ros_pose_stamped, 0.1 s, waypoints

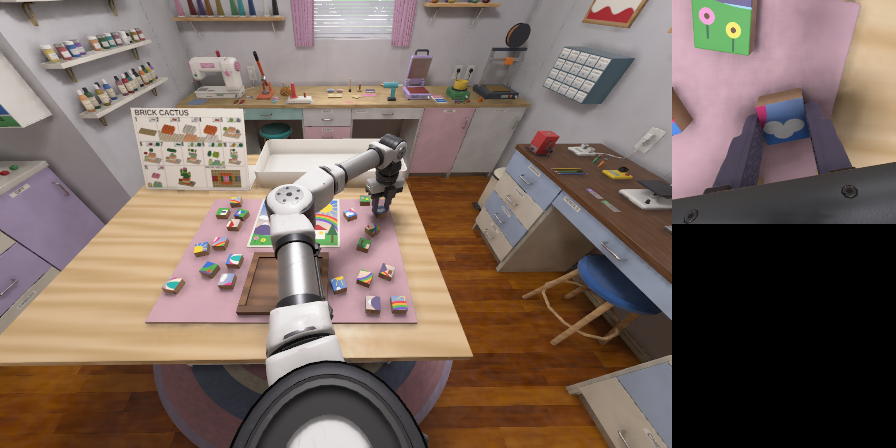R 850 -200 39, 0 0 -100, 29 -96 0, 35. Base. Camera 251 -6 575, 70 -5 -71, -7 -100 0
pose: {position: {x: 0.8504, y: -0.2001, z: 0.0385}, orientation: {x: -0.989, y: -0.145, z: -0.002, w: 0.001}}
gripper: {position: 0.0351}
base: {forward: 0.0000, left: 0.0000, turn_left: 0.000}

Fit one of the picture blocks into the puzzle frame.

pose: {position: {x: 0.8418, y: -0.1795, z: 0.0785}, orientation: {x: -0.978, y: -0.208, z: -0.004, w: 0.002}}
gripper: {position: 0.0301}
base: {forward: -0.0003, left: 0.0004, turn_left: 0.000}
